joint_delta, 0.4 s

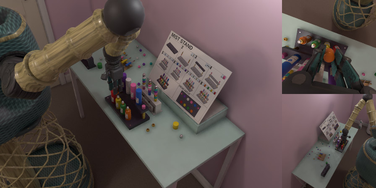R joints 142 35 23 142 -81 -42 74, 467 -200 939, -1 0 -100, -6 100 0, 27. Torso joints 656. Base. Camera 25 -1104 1901, 39 59 -71, 83 -55 0

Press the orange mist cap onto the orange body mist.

R563599378485473473399473 T502 B500500500
